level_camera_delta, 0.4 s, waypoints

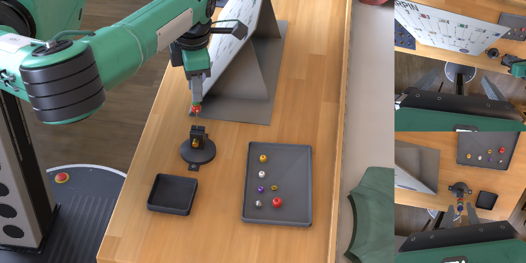R -33 868 1016, 1 100 0, 18 0 -98, 30. L -29 682 1262, 0 100 0, -16 0 -99, 110. Camera 1901, -2 70 72, 100 3 0

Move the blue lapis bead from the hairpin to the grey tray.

R500500500500500500478 L500500500500500500500
